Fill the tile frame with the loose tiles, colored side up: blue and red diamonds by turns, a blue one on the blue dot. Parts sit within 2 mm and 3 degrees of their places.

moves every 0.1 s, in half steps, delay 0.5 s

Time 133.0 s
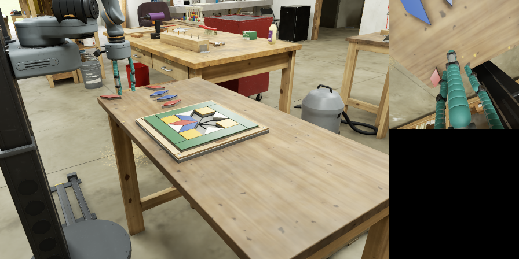C526 R418594561500600500569500428060e419464542

R478520520502496500500
R490516510e492518504
R498510502500498502500
hold
hold
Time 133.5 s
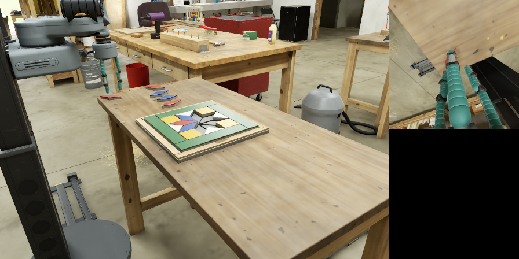C526 R400598576501600499576499435060e405468553

hold
R500510498
R500520496502498500500
R500522496
R500516498500500500483
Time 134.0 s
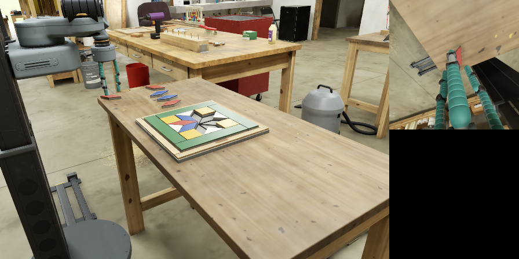C526 R399600578500600500577500436060e403472556

R500508500
R500504502
hold
hold
R502480498
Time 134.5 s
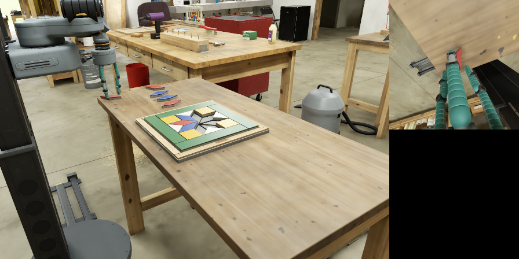C526 R399604577500600500577500437060e403474556

R508458494500502500500
R522450482500510500500
R540456467500518500500
R559468453500524500500
R575478443498528500500
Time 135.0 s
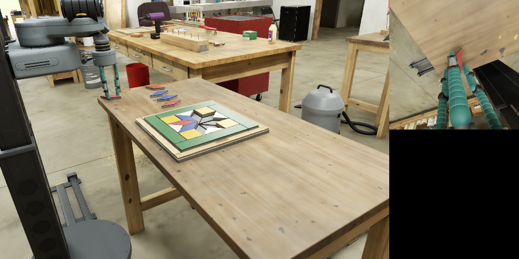C526 R399605577500600500577500436047e403476557

R583488437498530500500
R589494433498530498500
R589498431500530498500
R589500431500532500500
R589500431500532500500
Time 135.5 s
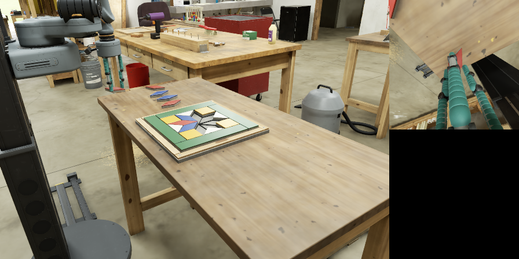C526 R409594569500600501567501426047e410465548

R589500433498530498500e557502443
R591500431498530498500
R591498431498530498500
R589498433500530498500
R591500433500530498500
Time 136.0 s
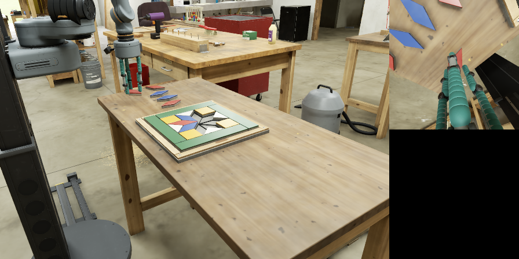C526 R433592552499600501543501410047e426462535

R589500433500530500500
R589500433498530498500
R591500431498530498500
R591500433500530498500
R589502435500532498500
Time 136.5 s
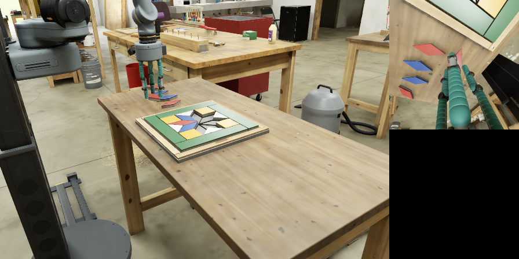C526 R457592534500600501516501401047e443463519

R583504437498530498500
R571506447498528498500
R557508459500526498500
R540508471500520498500
R524510482498512498500
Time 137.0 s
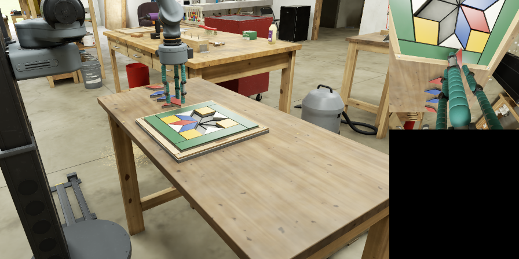C526 R482592516499600501487501401047e457465503

R512510494498506498500
R504512500
R500510500
R500506500
Re496504496
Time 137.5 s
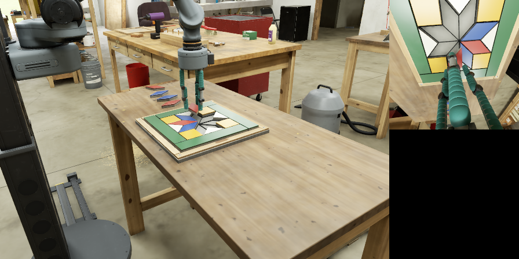C526 R497594504500600501465500406047e466471493

R500502500
hold
hold
hold
R498502500
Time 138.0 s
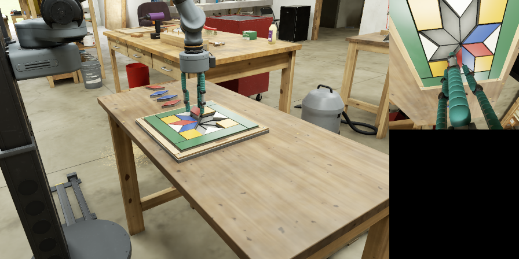C526 R498597503500600500463500407047e468473493

R498504500500502500500
R500508500
R500508500
R500508500
R500508500
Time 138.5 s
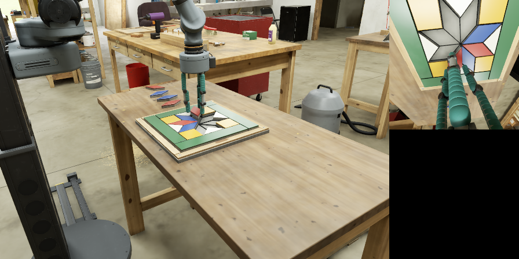C526 R498597503500600500463500407047e467474493

R500508500
R500508500
hold
R500502500500500500510
R500500500500500500506
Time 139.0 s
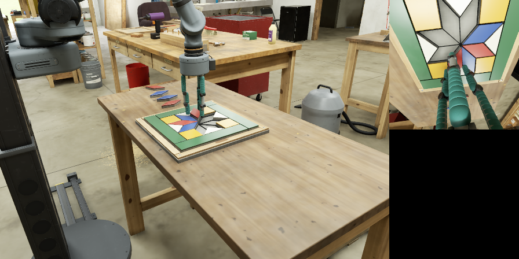C526 R498599503500600500463500407047e468475493

hold
hold
hold
hold
R498490502
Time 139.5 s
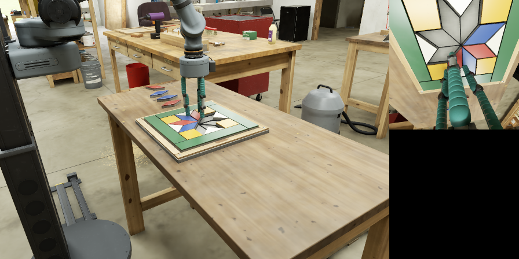C526 R498601503500600500462500407051e469476493

R496478508500498500500
R488474522500490500500
R479478540500480500507
R469484560500472500500
R459490575500470502500
R455494583500468502500
R453496589500468500500
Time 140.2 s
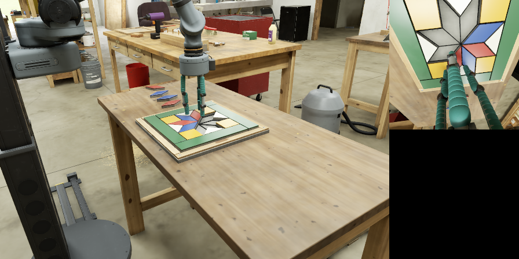C526 R498598504500600500463500407053e468474494

R453498589500468500500
R451500589500468502500e471502560
R451500589500468502500
R451500589502468500500
R453500591502468500500
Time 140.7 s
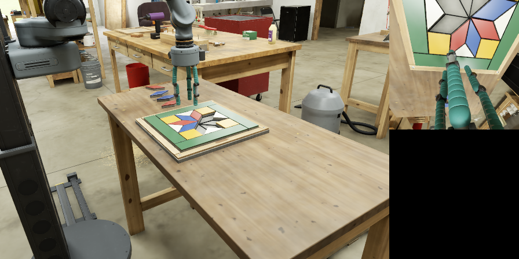C526 R489594520500600500487500401060e462470505

R453500589500468500500
R453500591500468500500
R453500591502468500500
R453504585500468502500
R457506581500468502500
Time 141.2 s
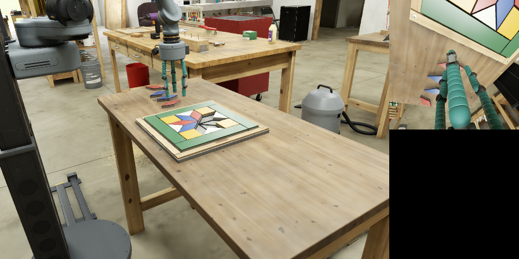C526 R475594544500600500517500401060e454469523

R463512569502470500500
R471518556502474500500
R479520538500480500500
R488518524502486500500
R494516510
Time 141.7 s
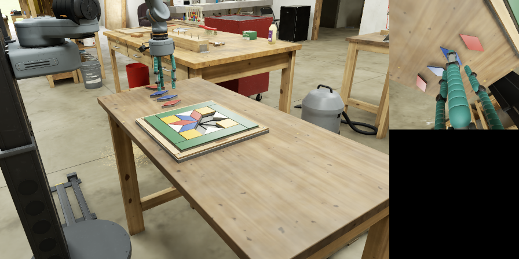C526 R462594568500600500546500411060e446471540

R498510504
R500504500500500500500
hold
hold
R500510500
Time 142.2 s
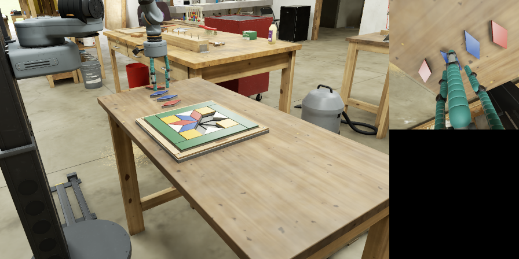C526 R455599581500600500564500423060e442476551

R500520500
R500522500
R500516500500498500483
R498508500
R498504500500500500500
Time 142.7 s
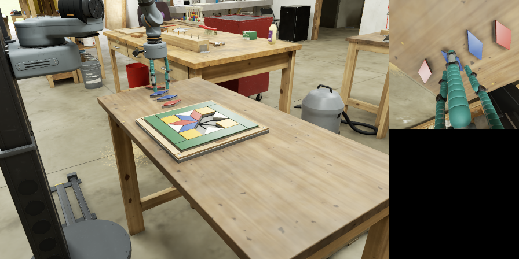C526 R455600582500600500565500424060e442477552

hold
hold
hold
hold
R502480498
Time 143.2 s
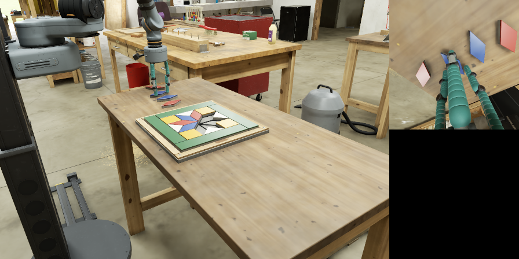C526 R455605582500600500565500424054e442480553

R506458492
R516448476500498500500
R525454458500496500500e507466448
R539468437500494500500e519472444
R551478423500494500500e529480440
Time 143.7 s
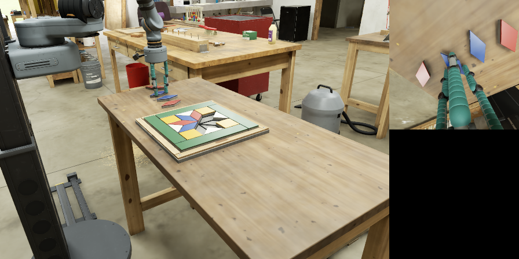C526 R454604582500600500565500424047e442480553

R557488413498494502500
R559494409498494500500
R559500407500494500500
R559500409500494500500
R559500407498494500500
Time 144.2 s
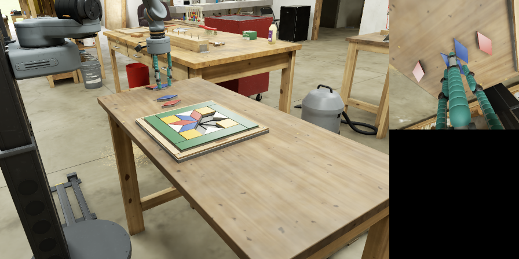C526 R461593571500600501568500427047e444471543

R561500407498494498500
R561500407500494498500
R561498407500494500500
R559498407498492500500
R559500407498492500500
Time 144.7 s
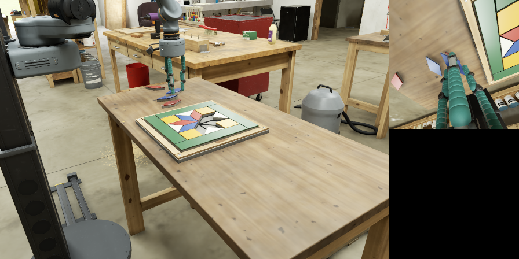C526 R477592547500600501572501431047e454469525

R557502411500494498500
R553504417500494498500e517520438
R547506427498494498500e517520452
R537508441498494500500e517520464
R527510462e514516476
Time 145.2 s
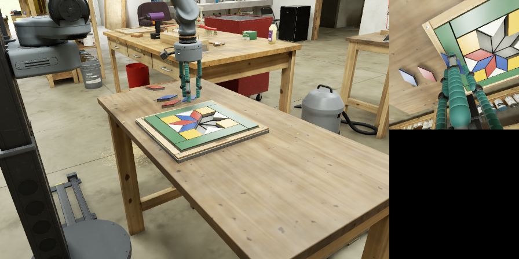C526 R494592522499600500577501436047e463470507

R518512476500498498500e510514484
R508510488500498498500
R502510496
R500510500
R500508502
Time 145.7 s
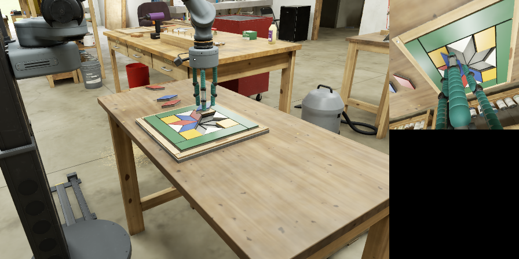C526 R507594503499600500580501440047e470474493

hold
hold
hold
R500502500
R500504500
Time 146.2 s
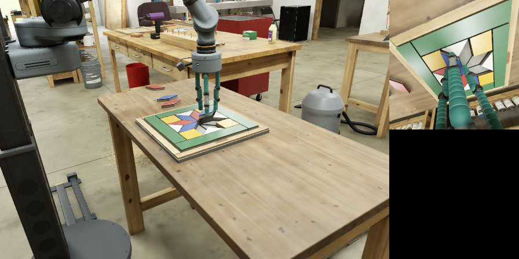C526 R508597500500600500580500441047e472477491

R500506500
R500508500
R500510500
R500510500
R500508500
R500508500
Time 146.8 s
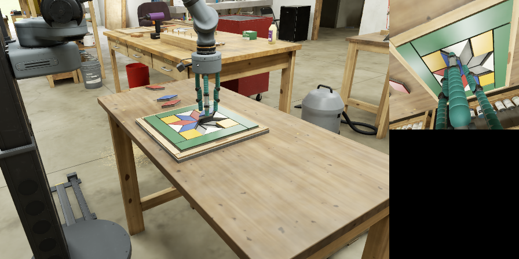C526 R508597500500600500580500441047e472478491

R500506500
R500504500
R500502500500500500510
R500500500500500500507
hold
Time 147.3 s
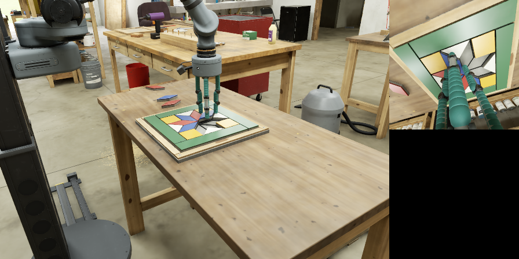C526 R508600500500600500580500441047e473480491

hold
hold
hold
R498490502
R494478508
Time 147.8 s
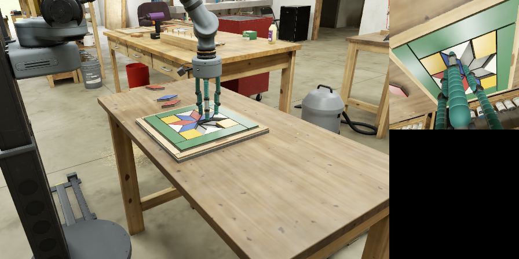C526 R508601500500600500580500441053e473480491

R486474524500502500500
R477476544500502500506
R465484567500504500500
R453490583
R447494591500504500500
R445496597
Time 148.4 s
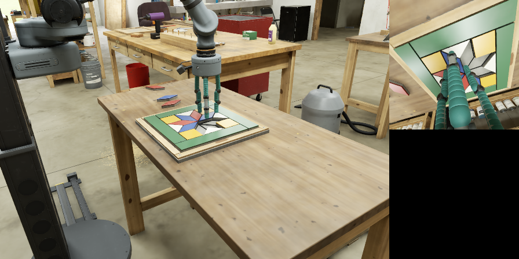C526 R508599501500600500580500440054e472478491

R445498597500504502500
R445500597
R445500597500502502500e467500565
R445500597500504500500
R445500595
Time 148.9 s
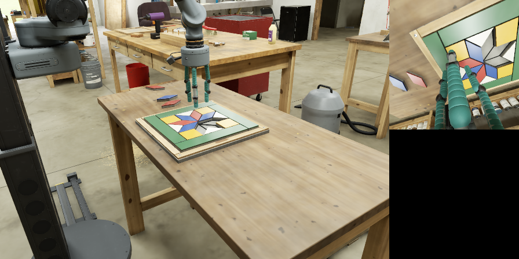C526 R498595519501600500578500438060e466472504

R446500599502502500500
R446500599502504502500
R445500597
R445500597500502500500
R445500597500504500500
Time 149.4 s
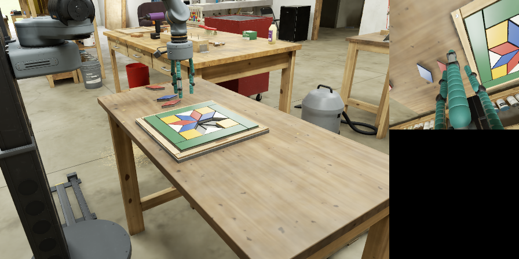C526 R482594545500600499576499435060e458471523

R443500597
R445500597502502500500
R447504595502504500500
R451506589
R457512577502502500500
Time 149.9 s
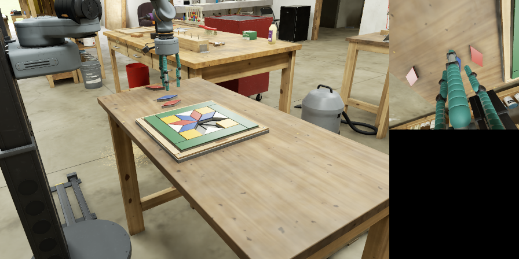C526 R467594571500600500575500433060e449473542

R465518563502502500500e477530538
R477520542
R486518526502502500500
R494514512
R498510504
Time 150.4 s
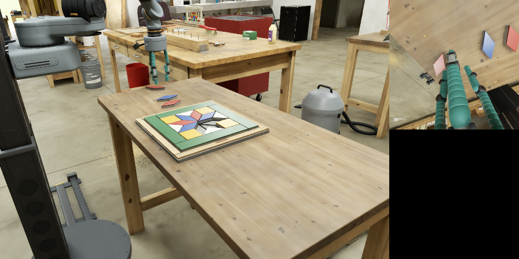C526 R452595596500600499572500431060e439477559

hold
hold
hold
R500512500
R498522500
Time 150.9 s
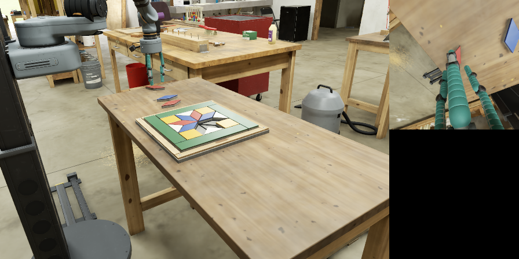C526 R446600607500600500571500429060e435483567

R498522500
R500516500500500500483
R500508500
R500504500
hold
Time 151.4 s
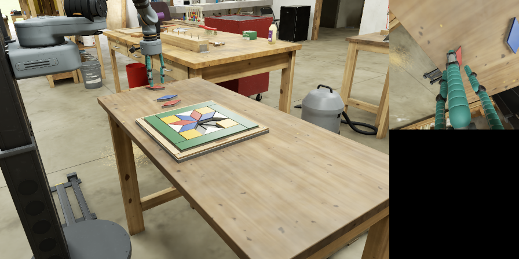C526 R446602607500600500571500430060e435484567

hold
hold
hold
R500502500500500500506
hold
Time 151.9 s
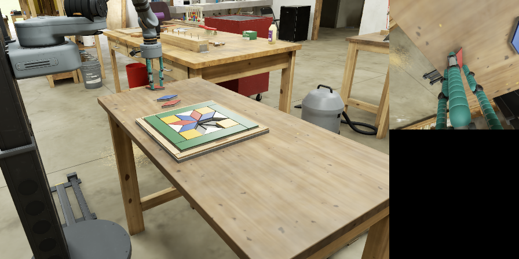C526 R446605607500600500571500429047e435487569

hold
R500480498
R504458492
R514448476498496500500
R525454456498494500500
R537468435500494502500
R545480421500492502500
R551488411500490500500
R553494405498492500500
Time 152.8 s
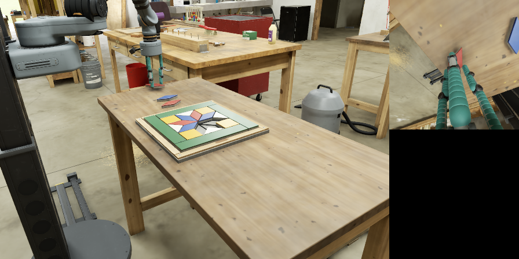C526 R446601607500600501571500430047e435484567

R553498405498492500500
R555498405498492500500
R555500403498490500500
R555500403498490500500e533494431
R553500405500492500500e533498431
